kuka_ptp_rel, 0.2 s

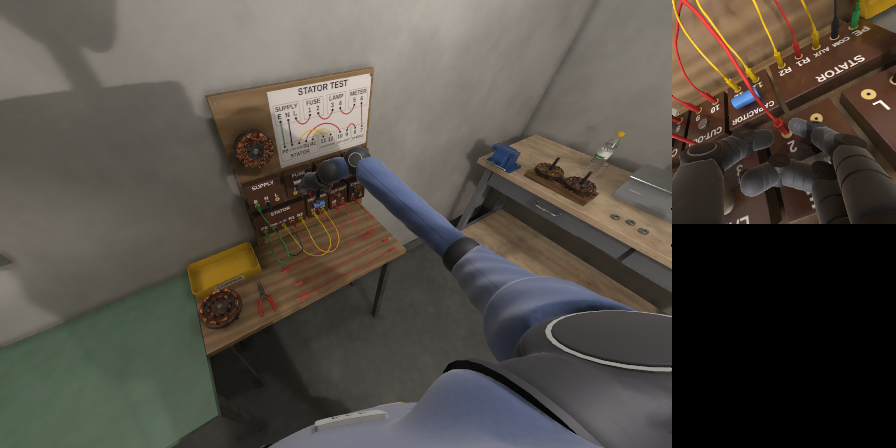R joints 39 32 -31 99 -62 -55 28, 955 -205 290, 68 13 -72, 19 92 35, 0, tips 0 -24 169, 15 15 178, -15 -25 120. Torso joints 933. Base. Head -20 45. Camera 135 -34 931, 66 -23 -72, -34 -94 0

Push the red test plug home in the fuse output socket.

PTP_REL {A1 -1.39, A2 0.64, A3 -0.01, A4 1.52, A5 1.91, A6 -0.73, A7 -0.05}
